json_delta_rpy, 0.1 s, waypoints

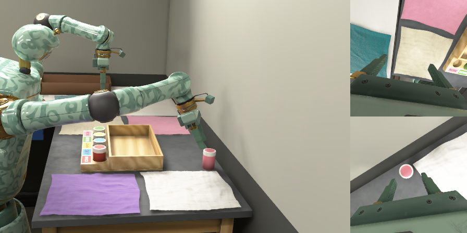R 780 -210 98, 42 -14 -90, -30 -95 0, 66. L 456 324 170, 0 0 -100, 0 -100 0, 110. Base. Camera 417 -1481 585, 19 94 -29, 98 -18 6

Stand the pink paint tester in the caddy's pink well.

{"right": {"position": {"x": 30.2, "y": -5.1, "z": -44.4}, "rotation": {"roll": 0.4, "pitch": 0.3, "yaw": 0.2}}, "left": {"position": {"x": 0.2, "y": 0.5, "z": -0.1}}}
